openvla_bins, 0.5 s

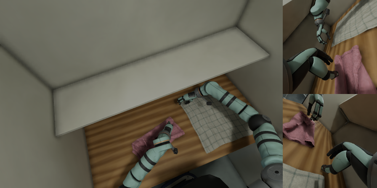R 276 61 1007, -17 52 84, -98 -5 -17, 31, tips 13 18 104, 18 61 105, 3 61 105. L 155 217 908, 3 34 94, -41 86 -30, 31, tips 13 -17 104, 18 -61 106, 3 -61 105. Base. Camera 1003, -11 -51 -85

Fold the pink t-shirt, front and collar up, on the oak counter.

100 159 122 128 127 78 104 128 128 128 128 128 128 128 128 128 170 133 139 133 142 170 103 128 128 128 128 128 128 128 128 128 128 128 128
